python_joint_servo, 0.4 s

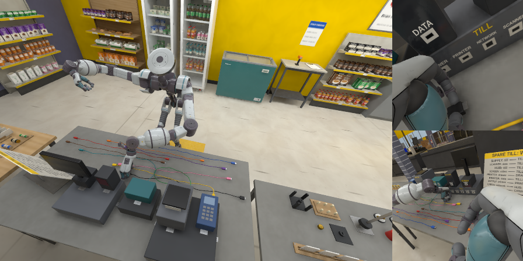R joints 132 109 -75 107 145 -80 5, 445 -520 344, -21 74 -65, 96 26 -1, 8, tips 24 38 133, 26 78 136, 9 55 93. L joints 111 23 -78 79 43 -75 64, 941 18 3, 0 0 -100, -99 -10 0, 5, tips 23 -39 133, 28 -74 136, 9 -56 78. Torso joints 292. Base. Camera 1443 536 1013, -74 -10 -67, -20 98 9
right.servo_j([2.309, 1.906, -1.315, 1.859, 2.526, -1.391, 0.093])
right.gripper.move(0.008)
right.move_thumb(0.024, 0.038, 0.133)
right.move_index(0.026, 0.078, 0.136)
right.move_middle(0.009, 0.055, 0.093)
left.servo_j([1.931, 0.399, -1.359, 1.379, 0.744, -1.318, 1.109])
left.gripper.move(0.005)
left.move_thumb(0.023, -0.039, 0.133)
left.move_index(0.028, -0.074, 0.136)
left.move_middle(0.009, -0.056, 0.078)
torso.move(0.292)
base.move(0.000, 0.000, 0.000)

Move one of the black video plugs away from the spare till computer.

left.gripper.move(0.007)
left.move_thumb(0.023, -0.038, 0.133)
left.move_index(0.027, -0.075, 0.136)
